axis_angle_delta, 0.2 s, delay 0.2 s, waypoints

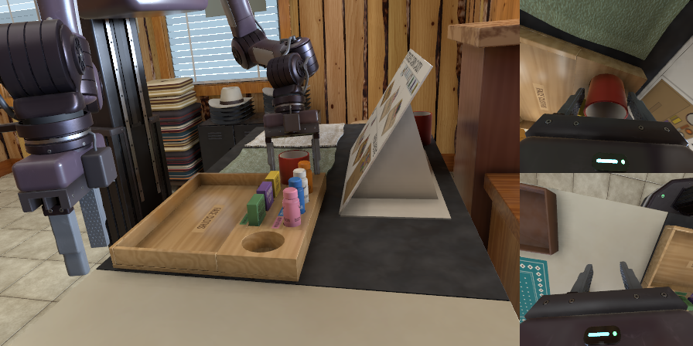R 334 -448 128, 0 0 -100, -51 86 0, 50. L 352 31 60, 17 -29 -94, 86 51 0, 80. Base. Camera 725 -691 341, -51 80 -33, 86 51 -9

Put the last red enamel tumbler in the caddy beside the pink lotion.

right position: 0.0 0.0 0.0; rotation: -0.20 0.19 0.96 0.8
left position: -0.1 0.1 0.8; rotation: 0.18 0.06 0.98 0.8
base: 0.0 0.0 0.0
